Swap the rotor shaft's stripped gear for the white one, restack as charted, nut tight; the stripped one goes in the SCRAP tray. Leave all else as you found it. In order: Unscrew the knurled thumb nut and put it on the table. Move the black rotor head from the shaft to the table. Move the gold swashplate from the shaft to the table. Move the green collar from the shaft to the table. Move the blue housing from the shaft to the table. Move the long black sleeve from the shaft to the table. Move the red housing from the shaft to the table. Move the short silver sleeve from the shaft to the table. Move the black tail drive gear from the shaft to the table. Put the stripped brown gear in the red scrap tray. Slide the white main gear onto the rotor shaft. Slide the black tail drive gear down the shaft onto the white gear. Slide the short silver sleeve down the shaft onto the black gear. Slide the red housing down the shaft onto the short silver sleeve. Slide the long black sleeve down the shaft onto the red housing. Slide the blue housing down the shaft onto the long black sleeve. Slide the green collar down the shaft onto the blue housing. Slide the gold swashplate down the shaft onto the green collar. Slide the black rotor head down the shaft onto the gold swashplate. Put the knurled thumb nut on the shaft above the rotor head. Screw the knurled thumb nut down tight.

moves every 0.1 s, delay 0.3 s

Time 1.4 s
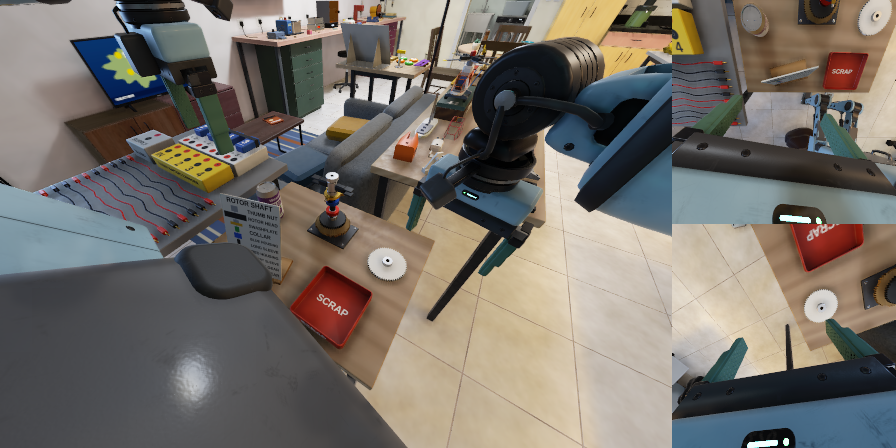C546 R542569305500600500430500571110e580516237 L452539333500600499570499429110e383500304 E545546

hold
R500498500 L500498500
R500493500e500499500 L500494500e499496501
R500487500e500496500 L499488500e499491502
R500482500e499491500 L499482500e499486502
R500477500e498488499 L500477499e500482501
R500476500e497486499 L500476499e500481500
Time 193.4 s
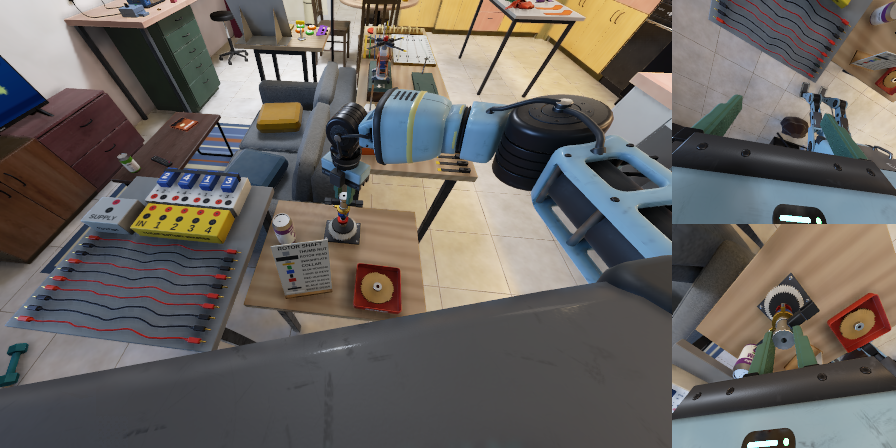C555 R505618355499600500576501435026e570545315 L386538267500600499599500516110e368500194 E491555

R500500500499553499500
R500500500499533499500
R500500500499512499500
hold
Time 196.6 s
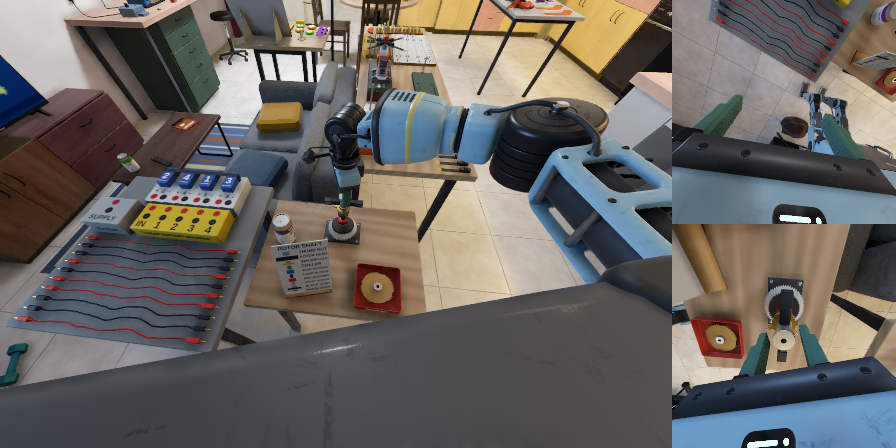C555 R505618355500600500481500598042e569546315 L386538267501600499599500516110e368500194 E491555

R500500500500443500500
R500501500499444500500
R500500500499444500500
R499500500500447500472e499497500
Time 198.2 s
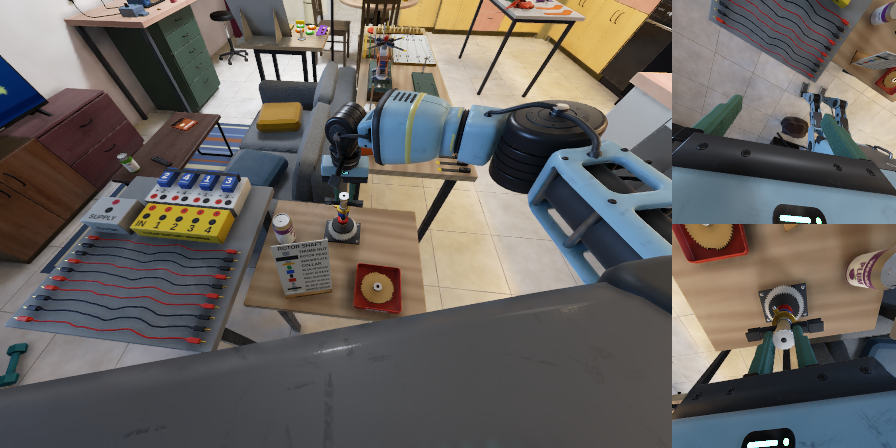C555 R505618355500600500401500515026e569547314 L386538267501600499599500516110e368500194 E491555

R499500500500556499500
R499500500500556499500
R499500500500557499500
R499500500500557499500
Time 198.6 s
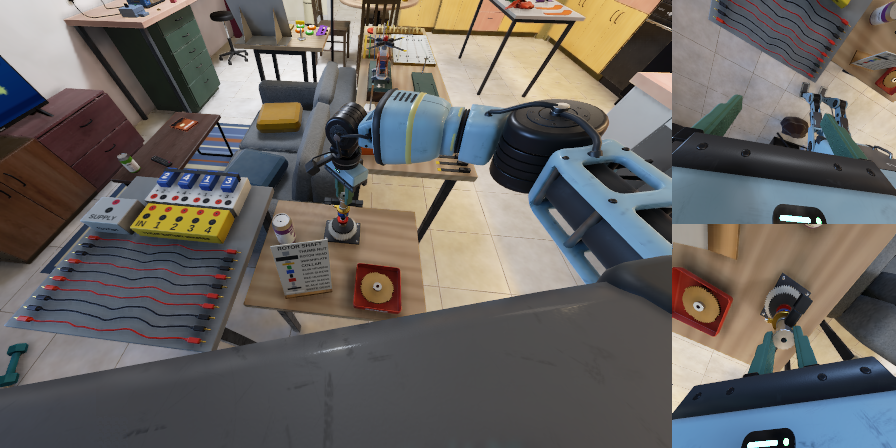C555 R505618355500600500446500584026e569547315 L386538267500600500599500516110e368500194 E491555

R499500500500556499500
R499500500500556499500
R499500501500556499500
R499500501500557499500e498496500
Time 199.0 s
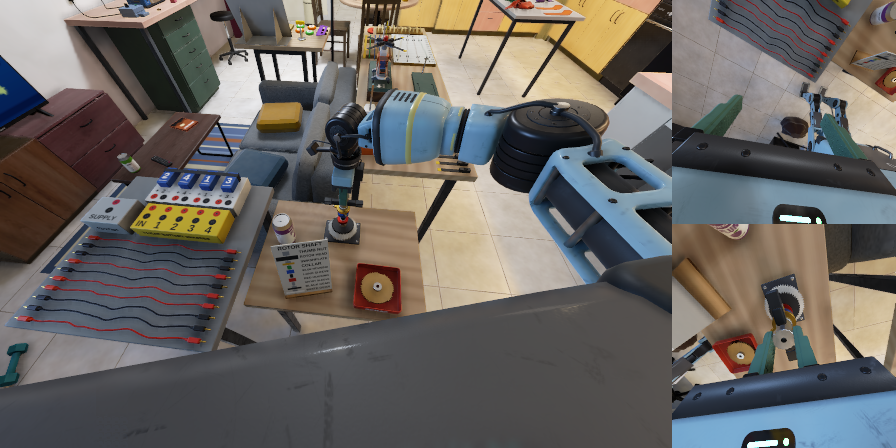C555 R505618355500600500527500596026e569546315 L386538267500600499599500516110e368500194 E491555

R499500501501557499500
R499500501501557499500
R499500501500557499500
R499500501500556499500
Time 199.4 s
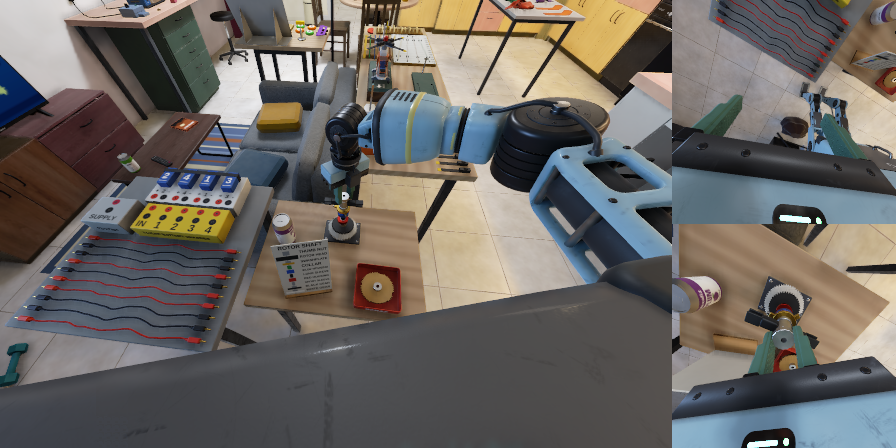C555 R505618355500600500590501544026e569546315 L386538267501600499599500516110e368500194 E491555

R500500501500556499500
R500500501500556499500
R500500501500556498500
R500500501500556498500e496496500
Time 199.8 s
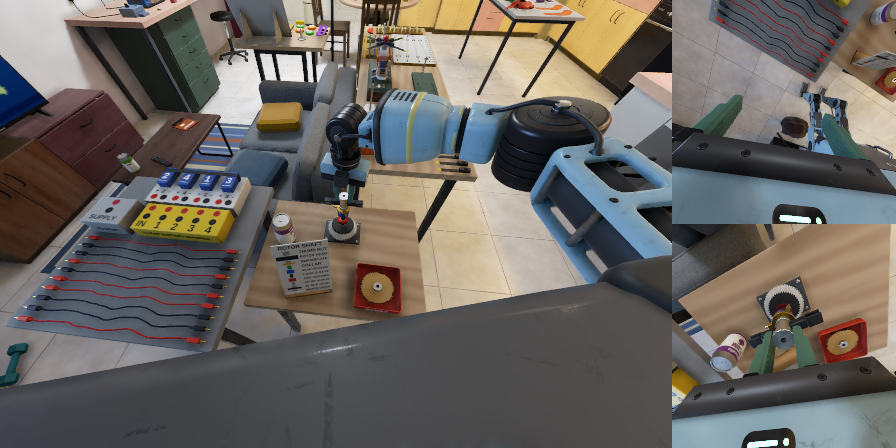C555 R505618355499600500592501461026e569546315 L386538267501600499599500516110e368500194 E491555

R500500501499557499500
R500500500499557499500
R500500500499553499500
R500500500499533499500
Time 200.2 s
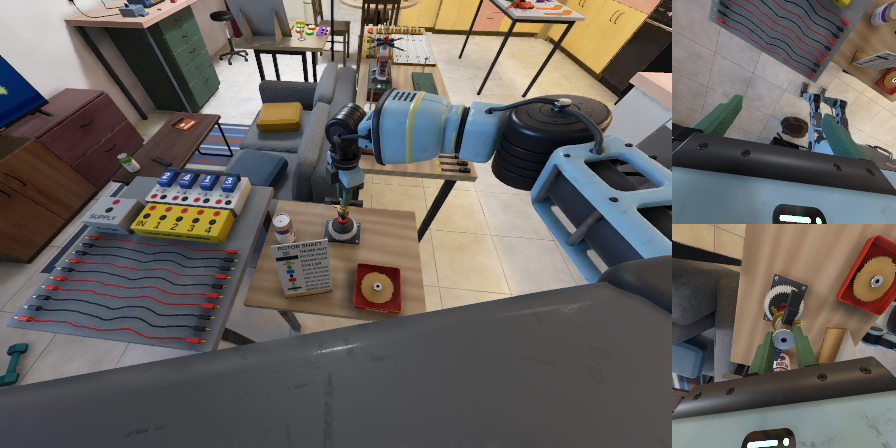C555 R505619355500600500533501405026e569545315 L386538267500600500599500516110e368500194 E491555

hold
hold
R500500500500500500500
hold
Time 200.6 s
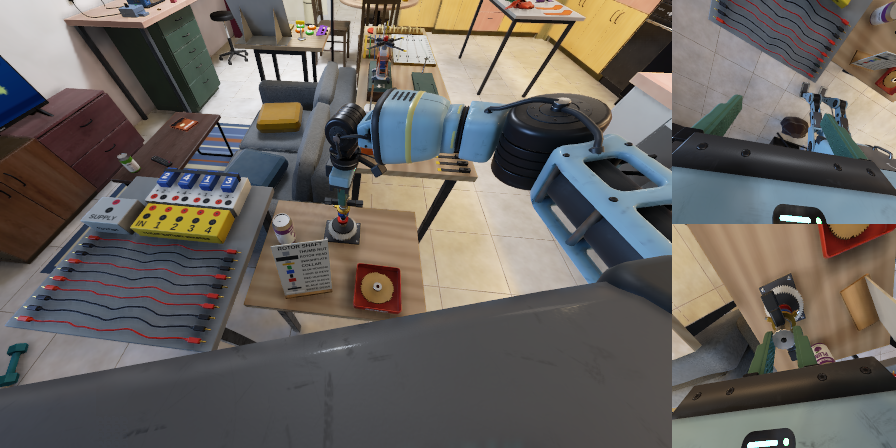C555 R505619355500600500472500404026e569545315 L386538267500600499599500516110e368500194 E491555

hold
R500500500500500500516
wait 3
R500500500500496500500
R500500500500477500500
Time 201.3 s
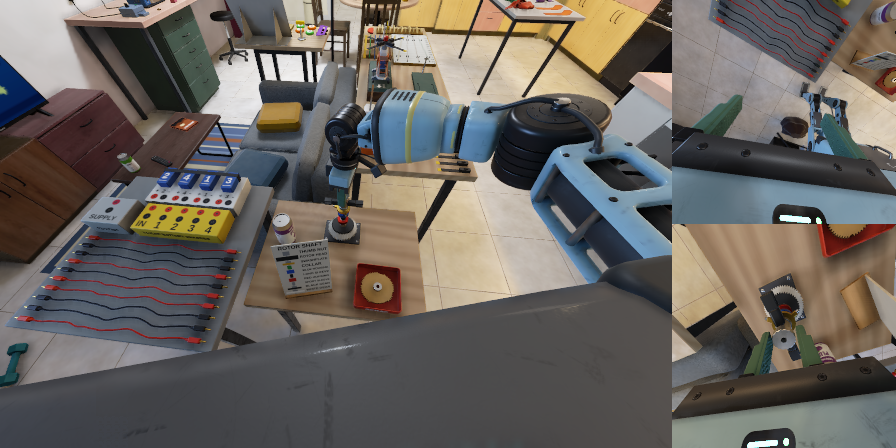C555 R505619355500600500472500404033e569545315 L386538267501600499599500516110e368500194 E491555

R500500500499456500500
R500500500499445500500
R500500500500443501500
R500500500500443501500e501498500
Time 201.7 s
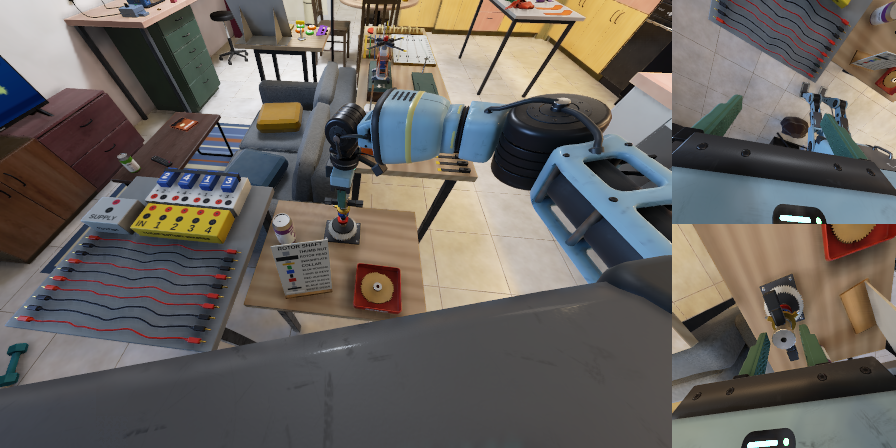C555 R505619355500600500486500401042e569545315 L386538267501600499599500516110e368500194 E491555

R500500500500444500500
R500500500500444500500
R500500500500443501500
R500500500500444501500
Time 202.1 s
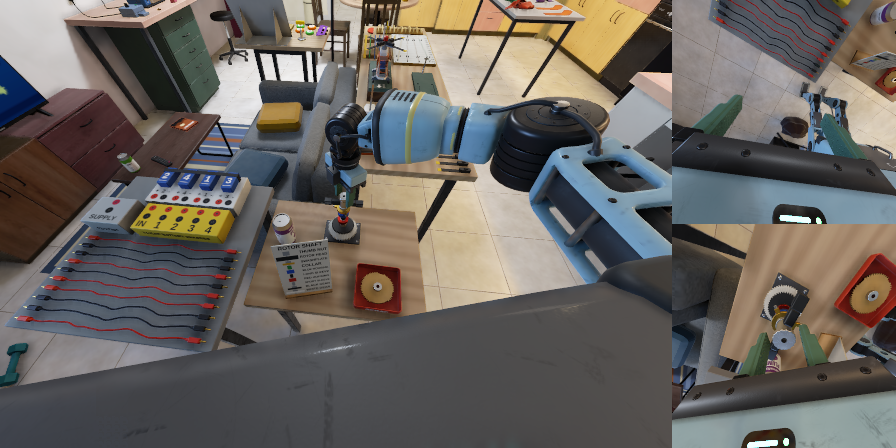C555 R505619355500600500556500417042e569546315 L386538267501600499599500516110e368500194 E491555

R500500500500444500500
R500500500500443500500
R500500500500443501500
R500500500500443501500
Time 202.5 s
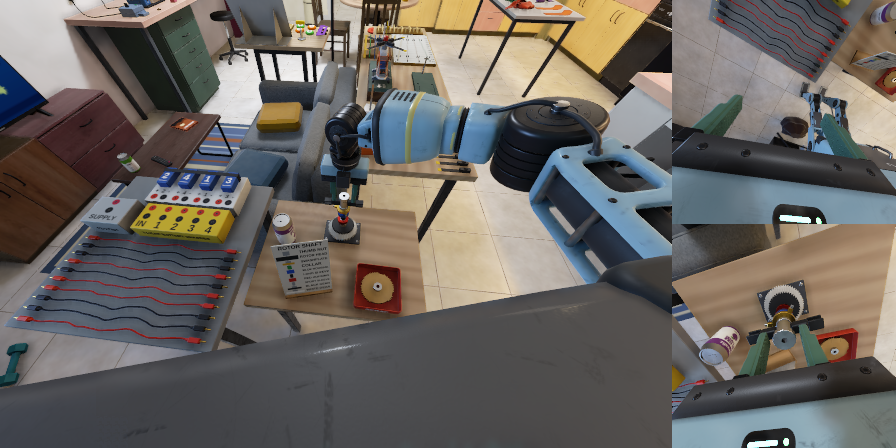C555 R505618355500600500600500496042e569546315 L386538267501600499599500516110e368500194 E491555

R500500500500444500500e499497500
R500500500500444500500
R500500500500444501500
R500500500499443500500
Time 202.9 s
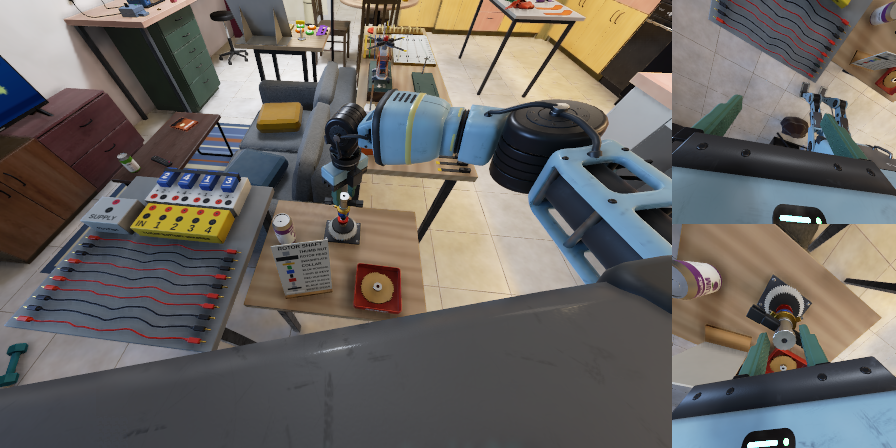C555 R505618355500600500569500573042e569547314 L386538267501600499599500516110e368500194 E491555

R500500500500444500500
R500500500500444501500
R500500500500443501500
R500500500500443500500
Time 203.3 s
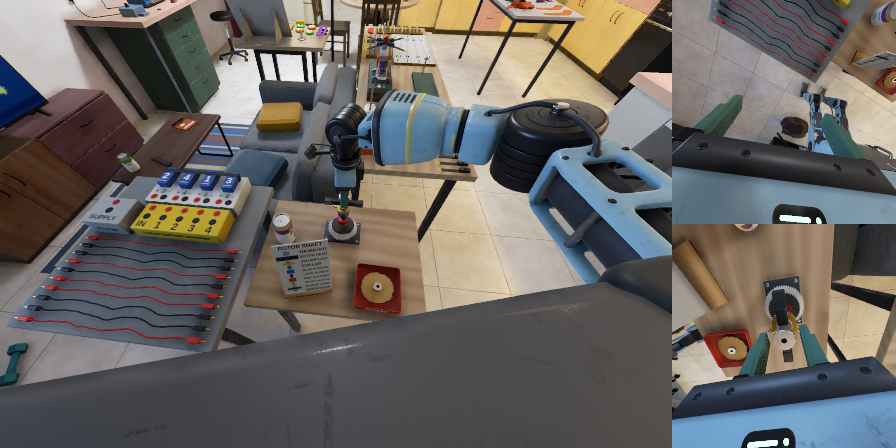C555 R505619355500600500491500600042e569547315 L386538267501600499599500516110e368500194 E491555

R500500500500443500500
R500500500500444500500
R500500500500444500500e500497500
R500500500499443500500
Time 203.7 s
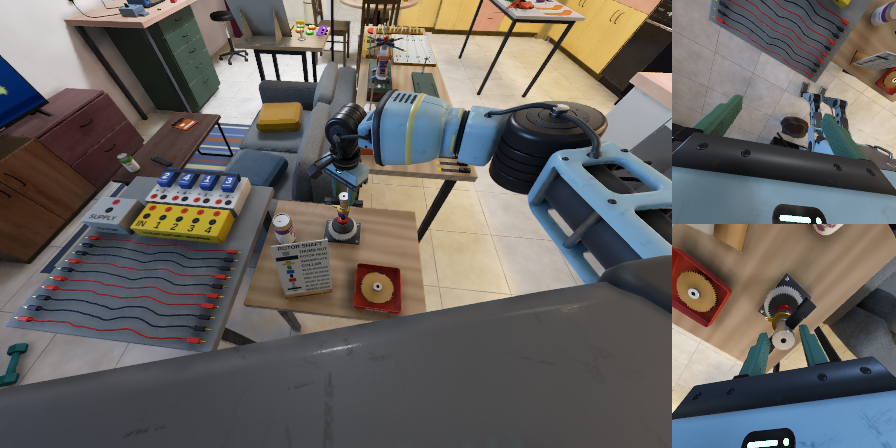C555 R505618355500600500426500568042e570547314 L386538267501600499599500516110e368500194 E491555

R500500500499447500472
R500500500500467500500
hold
hold
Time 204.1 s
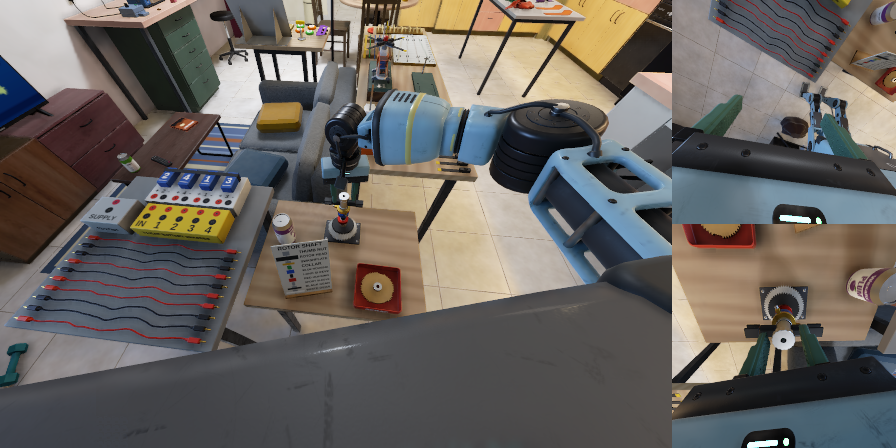C555 R505618355500600500402500479042e569547315 L386538267501600499599500516110e368500194 E491555

R500500500500500500500
hold
hold
R500500500500524500500
R500500500500547500500
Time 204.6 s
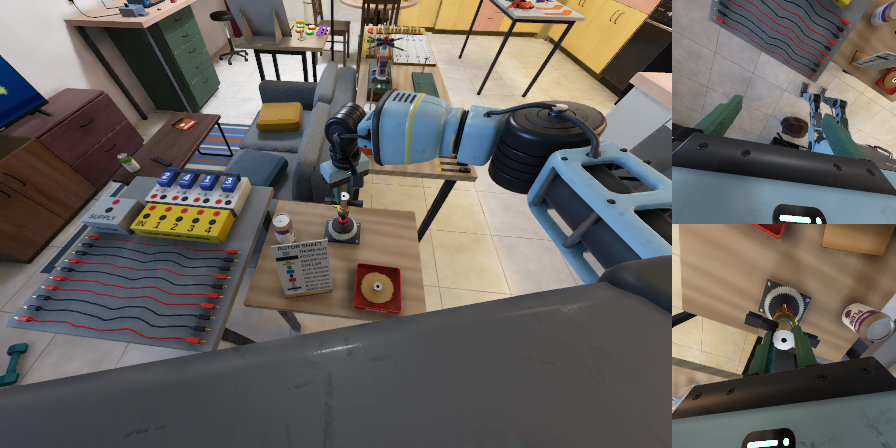C555 R505618355500600500412500452026e569547314 L386538267501600499599500516110e368500194 E491555

R500500500500556500500
R499500500501556499500
R499500500500556499500e498497500
R499500500500556499500
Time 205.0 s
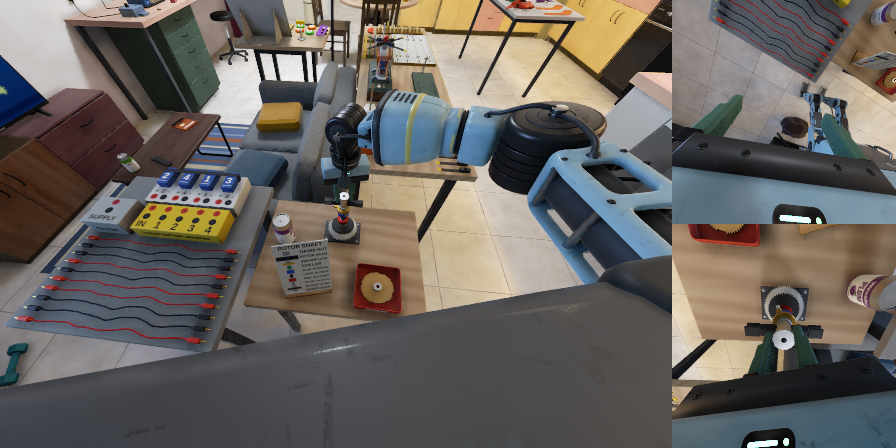C555 R505618355500600500400500494026e569547314 L386538267501600499599500516110e368500194 E491555

R500500500500557499500
R500500500500557499500
R499500500500556499500
R499500500500557499500
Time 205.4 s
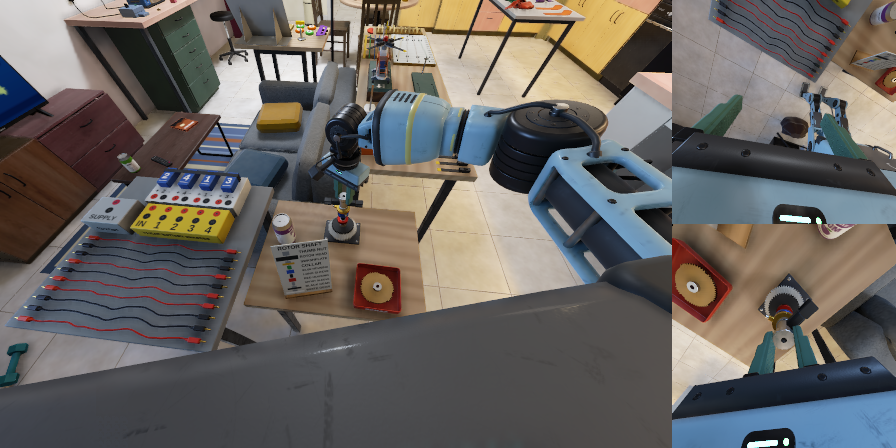C555 R505619355499600500429500571026e569547315 L386538267500600499599500516110e368500194 E491555

R499500500500557499500
R499500500499557499500e496496501
R499500500499556499500
R499500500499556499500
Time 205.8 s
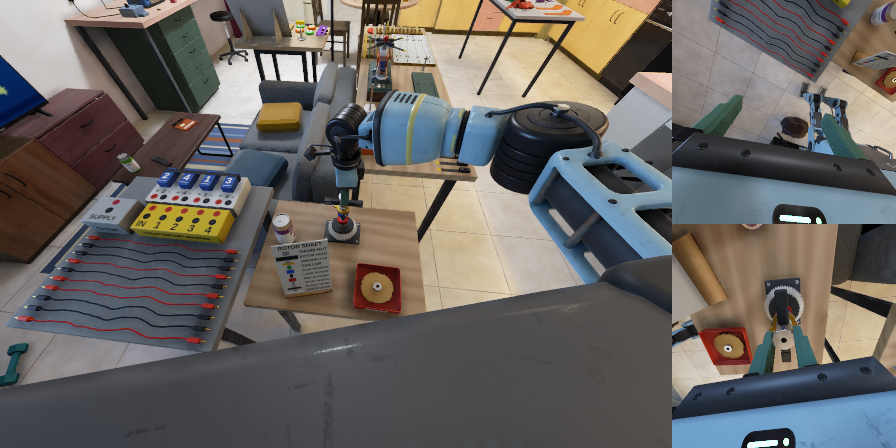C555 R505619355499600500506500600026e570547315 L386538267500600499599500516110e368500194 E491555

R499500500500556499500
R499500500500556499500
R499500500500557499500
R499500500500557499500
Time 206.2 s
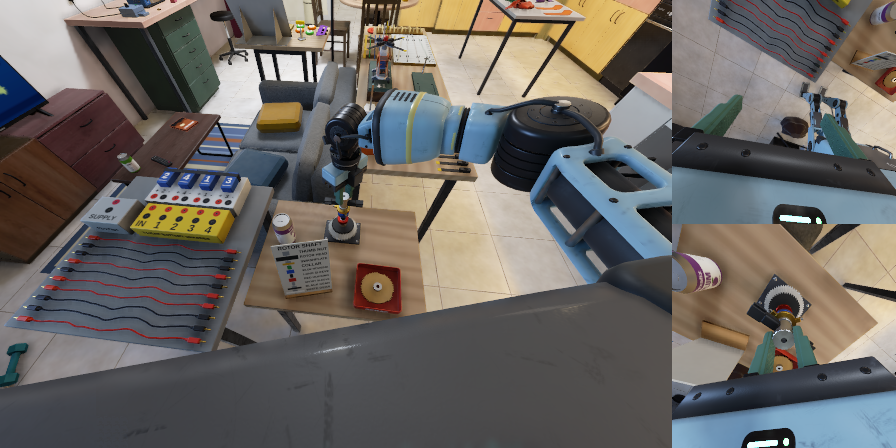C555 R505619355500600500579500561026e569546315 L386538267501600499599500516110e368500194 E491555

R499500500500556499500
R500500500500556499500
R500500500500556499500e498496500
R500500500500556499500
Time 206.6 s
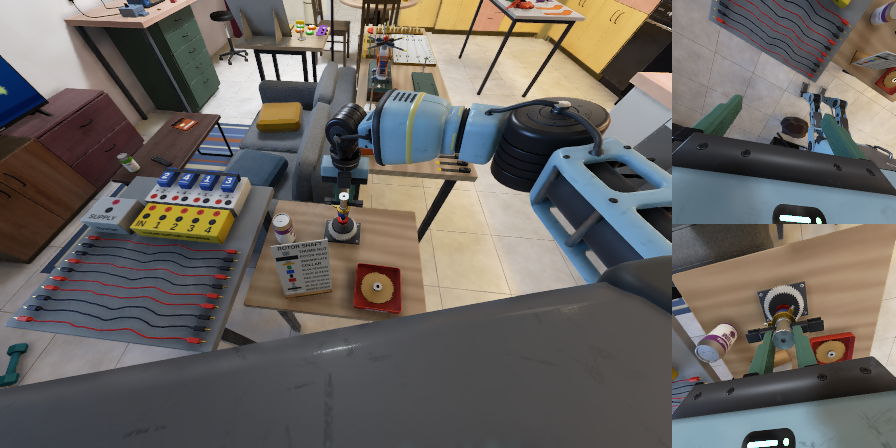C555 R505619355500600500600500492026e569546315 L386538267500600499599500516110e368500194 E491555

R499500500499557499500
R500500500499557499500
R500500500499557499500
R500500500499553499500
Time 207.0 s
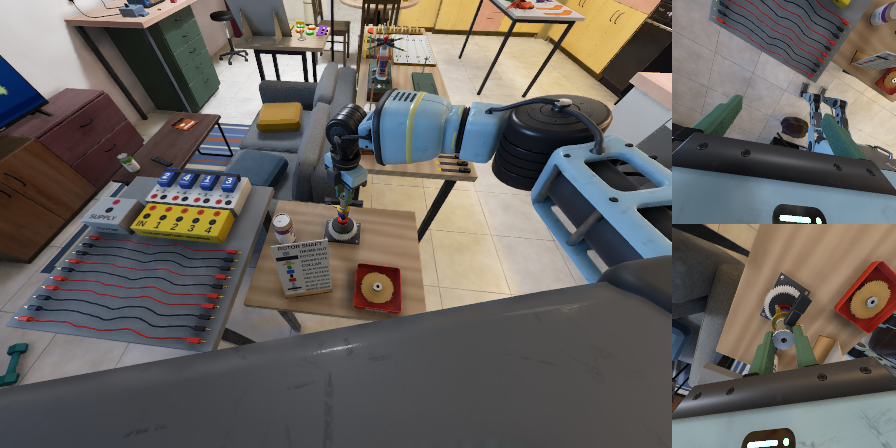C555 R505619355499600500561501421026e569545315 L386538267500600499599500516110e368500194 E491555

R500500500500534499500
R500500500500515500500
hold
R500500500
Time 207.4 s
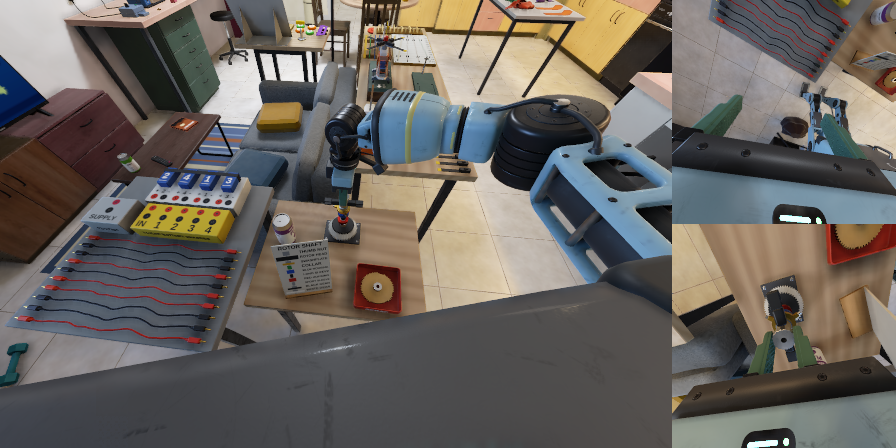C555 R505619355500600500479500402026e569545315 L386539267501600499599500516110e368500194 E491555

R500500500499504500528
hold
hold
hold
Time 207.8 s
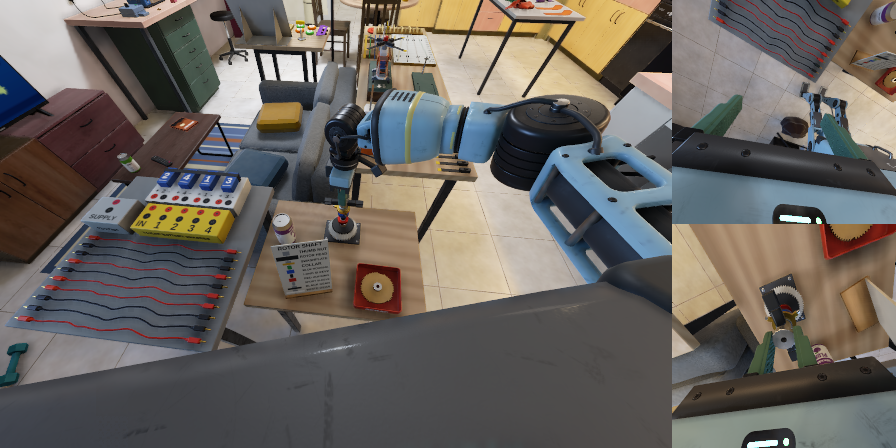C555 R505619355500600500475500403026e569545315 L386538267501600499599500516110e368500194 E491555

R500499500500500500500
R500493500500494500500
R500484500500487500500
R501475499500478501500
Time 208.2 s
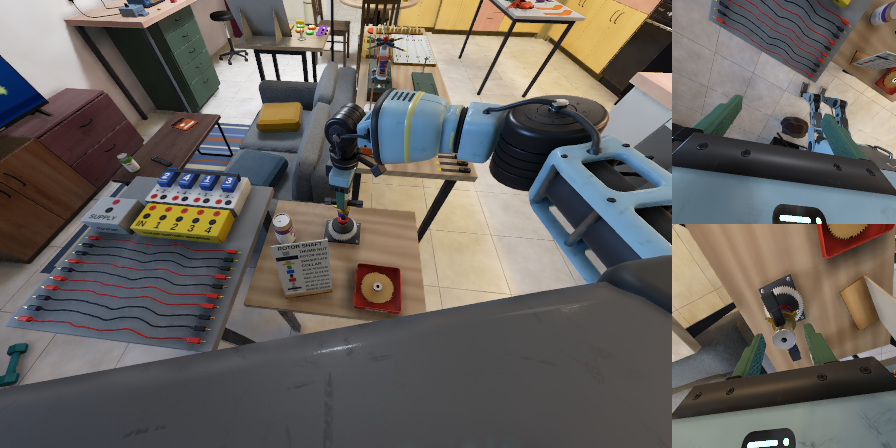C555 R505619355500600499473500404054e569546315 L386538267501600499599500516110e368500194 E491555

R502470495500472501500
R508473482500472500500e519480498
R515481468500475500500
R520488459500478500500
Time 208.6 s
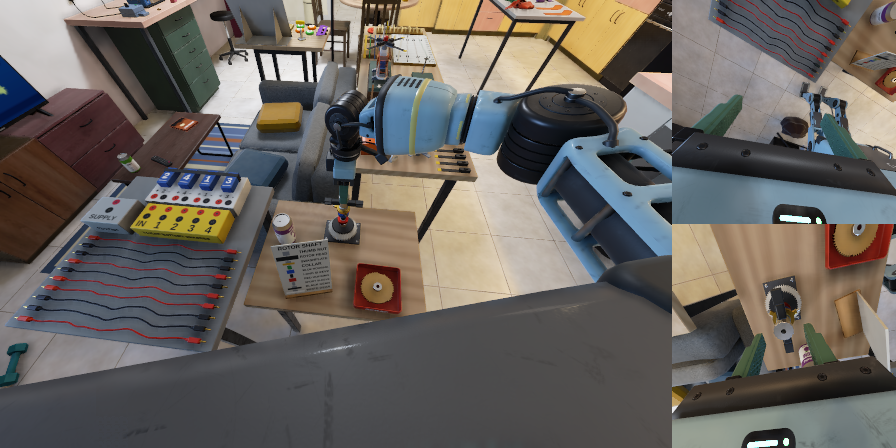C555 R505611355500600500497500400054e570542315 L386538267501600499599500516110e368500194 E491555

R521492456500481500500
R519495460499484500500
R517497465499486500500
R512497473499490500500
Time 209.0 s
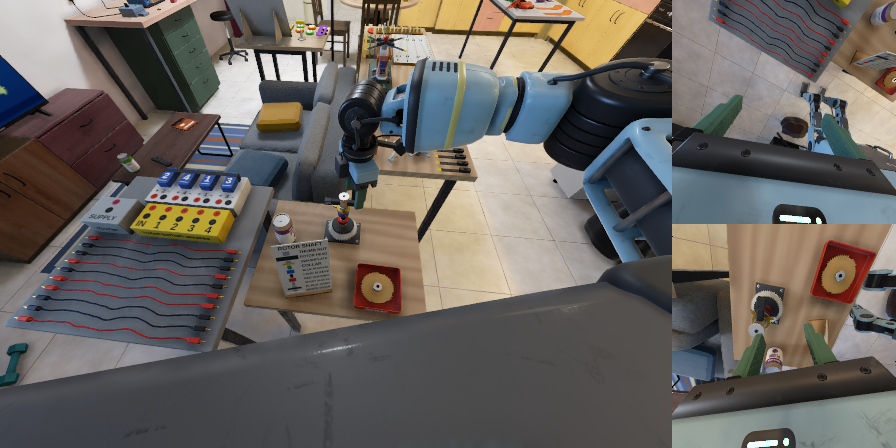C555 R512603340500600500533501406054e582535313 L386538267501600499599500516110e368500194 E491555

R508498482500494500500
R504499492500497500500
hold
R500500500
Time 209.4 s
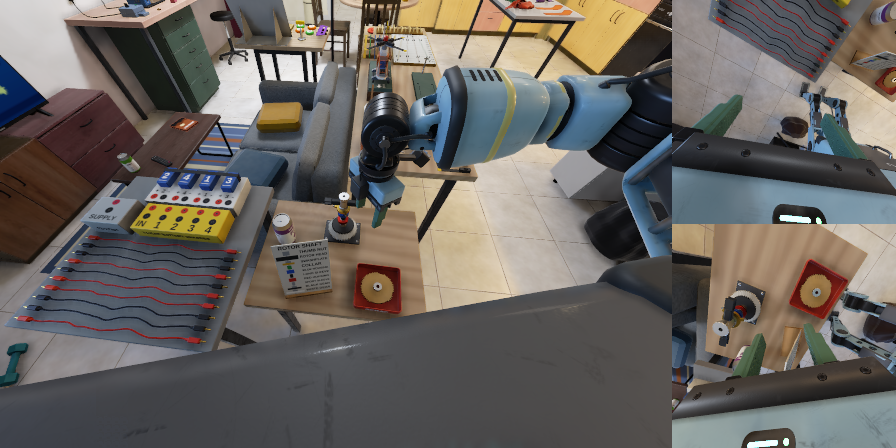C555 R518601327500600500550500413054e593534310 L386538267501600499599500516110e368500194 E491555

hold
hold
hold
hold
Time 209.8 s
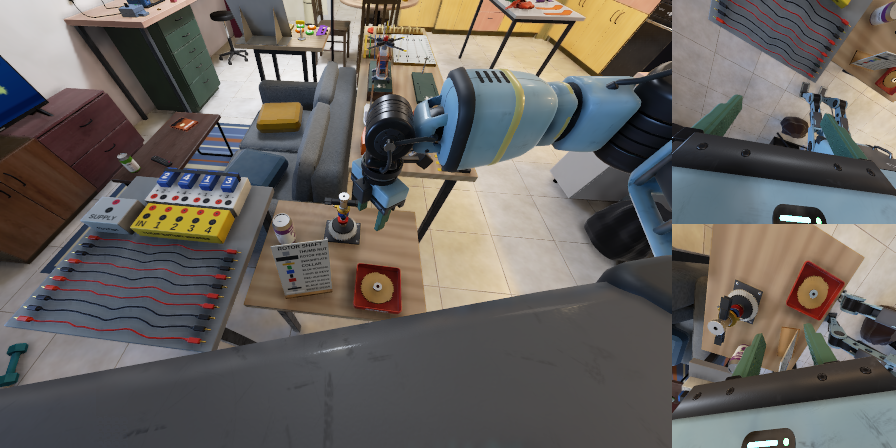C555 R519601326500600500551500414054e594534309 L386538267501600499599500516110e368500194 E491555

hold
hold
hold
hold
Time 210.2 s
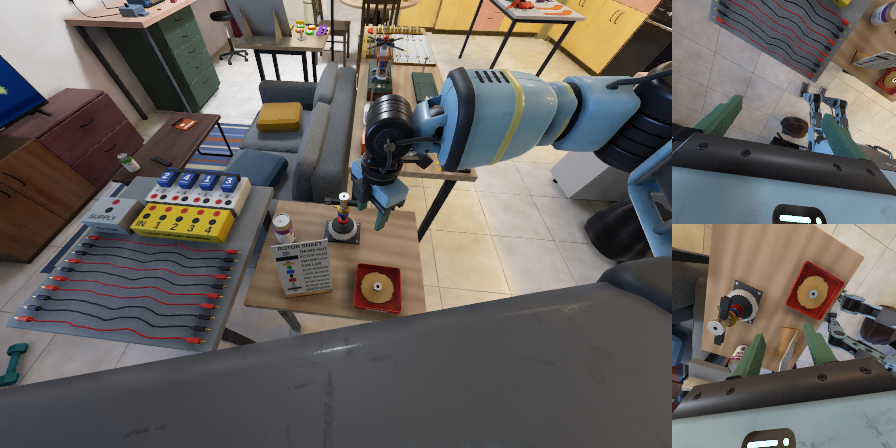C555 R519601326500600500551500414054e594534309 L386538267501600499599500516110e368500194 E491555

hold
hold
hold
hold
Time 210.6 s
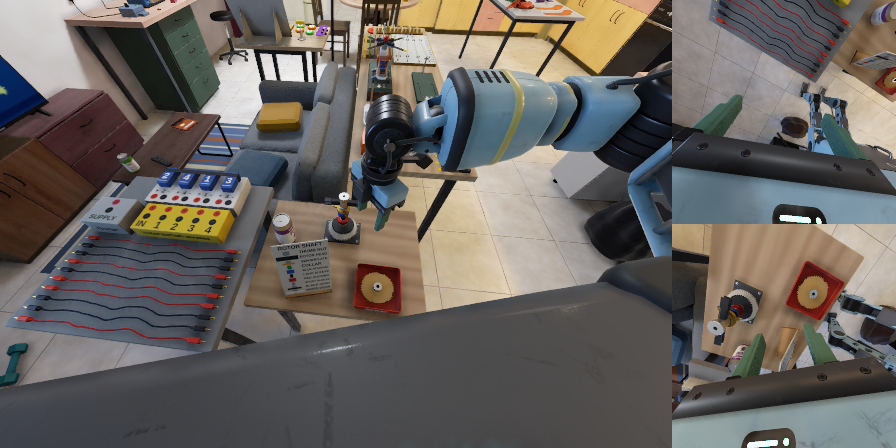C555 R519601326500600500551500414054e594534309 L386538267501600499599500516110e368500194 E491555

done
